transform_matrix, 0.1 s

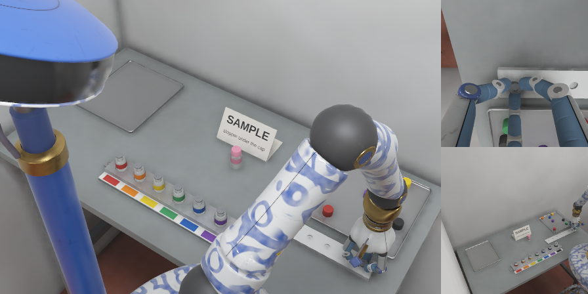R 437 -148 25, 0 0 -100, 50 86 0, 14, tips 0 -14 146, 14 8 146, -13 8 146. Base. Camera -327 -278 1134, 57 39 -72, 55 -83 0
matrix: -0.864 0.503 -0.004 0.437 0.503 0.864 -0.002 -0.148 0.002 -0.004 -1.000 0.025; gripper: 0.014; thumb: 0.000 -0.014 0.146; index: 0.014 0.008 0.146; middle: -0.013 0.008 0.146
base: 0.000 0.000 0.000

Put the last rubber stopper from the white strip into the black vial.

matrix: -0.864 0.503 -0.003 0.436 0.503 0.864 -0.001 -0.146 0.002 -0.002 -1.000 0.036; gripper: 0.000; thumb: 0.000 -0.006 0.142; index: 0.004 0.002 0.140; middle: -0.003 0.002 0.140
